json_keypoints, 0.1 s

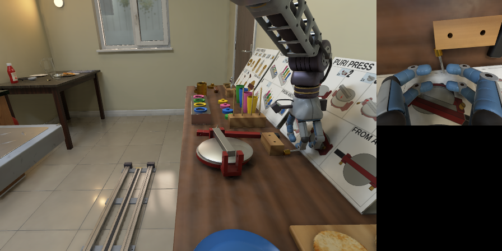R 830 476 34, 9 0 -100, 7 100 1, 25, tips 18 -21 131, 18 20 131, -18 20 131, -18 -20 131. Base. Camera 508 -98 331, -2 93 -37, 100 1 -3
{"arm": {"points": [819.2, 475.7, 153.5, 828.9, 453.4, 33.8, 831.9, 498.4, 34.2], "thumb": [18.3, -20.7, 130.7], "index": [18.4, 20.4, 130.7], "middle": [-18.4, 20.5, 130.7], "ring": [-18.4, -20.5, 130.8]}, "base": [0.0, 0.0, 0.000]}

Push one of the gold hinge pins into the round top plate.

{"arm": {"points": [808.9, 477.3, 143.5, 818.8, 455.0, 23.9, 821.4, 500.1, 24.2], "thumb": [18.3, -20.5, 131.0], "index": [18.4, 20.1, 130.8], "middle": [-18.4, 20.1, 131.2], "ring": [-18.4, -20.9, 131.2]}, "base": [-0.1, -0.2, 0.000]}
